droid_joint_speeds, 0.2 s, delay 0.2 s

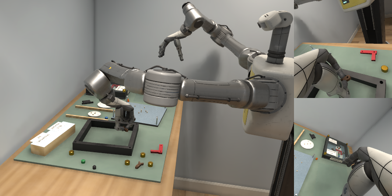R joints 79 76 -40 115 -104 102 -114, 538 -262 279, 0 0 -100, 97 -24 0, 104, tips 9 -10 133, 25 112 135, 7 113 135, -11 113 131. L joints 85 63 -82 90 136 -83 -80, 584 252 75, -11 8 -99, 52 86 1, 0, tips 18 -40 122, 19 -63 123, 7 -48 71, -11 -46 63. Torso joints 595. Base. Camera 181 1300 635, 27 -90 -35, -95 -31 6

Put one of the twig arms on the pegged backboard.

[0.00, 0.00, 0.00, 0.00, 0.00, 0.00, 0.00, 0.00, 0.000, 0.000, 0.000, 0.000, 0.000, 0.000, 0.000, 0.000, 0.000, 0.000, 0.000, 0.000, 0.34, 0.18, -0.50, 0.80, -0.56, 1.48, 1.85, 1.00, 0.000, 0.000, 0.000, 0.000, 0.000, 0.000, 0.000, 0.000, 0.000, 0.000, 0.000, 0.000, -0.001, 0.000, 0.000, 0.00]
